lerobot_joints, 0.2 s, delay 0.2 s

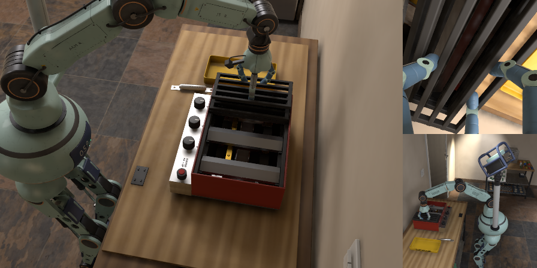R joints -20 47 58 -2 70 -70, 607 214 1019, 0 -1 -100, 0 100 -1, 62, tips 0 -51 147, 28 19 145, -26 19 145. Torso joints 307. Base. Camera 634 -758 1954, -12 62 -77, 98 20 0
{"j1.pos": -19.5, "j2.pos": 47.0, "j3.pos": 58.2, "j4.pos": -2.3, "j5.pos": 69.7, "j6.pos": -69.6, "grip.pos": 44, "thumb_x.pos": 0.0, "thumb_y.pos": -50.9, "thumb_z.pos": 146.8, "index_x.pos": 28.0, "index_y.pos": 19.1, "index_z.pos": 145.3, "middle_x.pos": -25.9, "middle_y.pos": 19.4, "middle_z.pos": 145.1, "t1.pos": 307.1, "forward.pos": 0.0, "left.pos": 0.0, "turn_left.pos": 0.0}

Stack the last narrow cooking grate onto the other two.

{"j1.pos": -19.7, "j2.pos": 48.0, "j3.pos": 59.0, "j4.pos": -2.6, "j5.pos": 68.1, "j6.pos": -69.3, "grip.pos": 33, "thumb_x.pos": 0.0, "thumb_y.pos": -13.5, "thumb_z.pos": 136.6, "index_x.pos": 23.8, "index_y.pos": -4.9, "index_z.pos": 139.2, "middle_x.pos": -20.7, "middle_y.pos": -5.9, "middle_z.pos": 138.0, "t1.pos": 307.3, "forward.pos": 0.0, "left.pos": 0.0, "turn_left.pos": 0.0}
